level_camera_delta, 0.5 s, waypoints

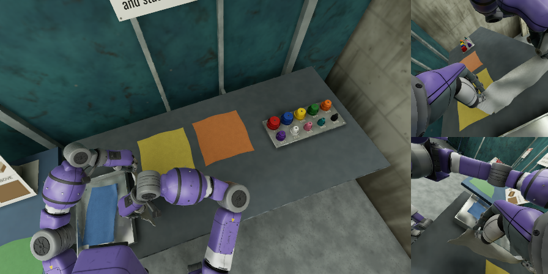R -309 818 130, 0 100 0, -95 0 -30, 0, tips 16 42 122, 24 53 125, 6 51 124, -10 43 56. L -364 820 299, -1 100 0, -95 -1 -30, 0, tips 18 -39 122, 23 -53 125, 5 -46 125, -10 -43 56. Base. Camera 989, -7 88 47, 100 8 0

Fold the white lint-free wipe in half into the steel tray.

R465500495501500499500t502516493i497489495m499491495r500500500 L465500495500500499500t500483493i498508496m500510494r500501501 B500500500
